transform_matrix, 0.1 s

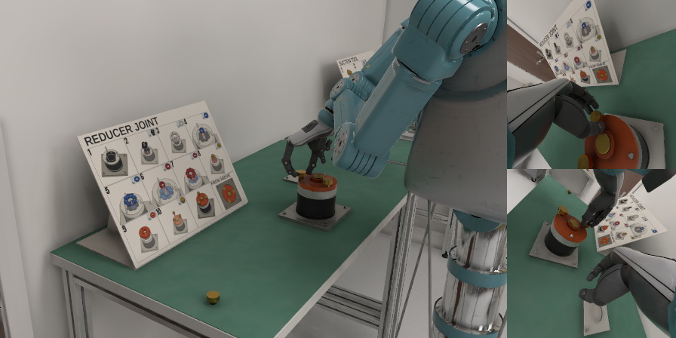R 491 -80 104, 0 0 -100, 26 97 0, 10, tips 16 29 124, 15 65 126, 7 43 74. L 442 94 123, 1 -1 -100, -49 -87 0, 25, tips 15 -26 124, 24 -66 125, 6 -66 125. Base. Camera -364 1022 589, 68 -64 -36, -68 -73 3
right matrix: -0.967 0.255 -0.002 0.491 0.255 0.967 0.001 -0.080 0.002 0.000 -1.000 0.104; gripper: 0.010; thumb: 0.016 0.029 0.124; index: 0.015 0.065 0.126; middle: 0.007 0.043 0.074
left matrix: 0.873 -0.488 0.009 0.442 -0.488 -0.873 -0.010 0.094 0.013 0.004 -1.000 0.123; gripper: 0.025; thumb: 0.015 -0.026 0.124; index: 0.024 -0.066 0.125; middle: 0.006 -0.066 0.125
base: 0.000 0.000 0.000

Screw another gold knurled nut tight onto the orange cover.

right matrix: -0.967 0.255 -0.002 0.491 0.255 0.967 0.001 -0.080 0.002 0.001 -1.000 0.104; gripper: 0.011; thumb: 0.016 0.028 0.124; index: 0.015 0.065 0.125
left matrix: 0.953 -0.304 0.003 0.440 -0.304 -0.953 0.002 0.093 0.002 -0.002 -1.000 0.123; gripper: 0.022; thumb: 0.016 -0.025 0.124; index: 0.024 -0.063 0.125; middle: 0.006 -0.062 0.125
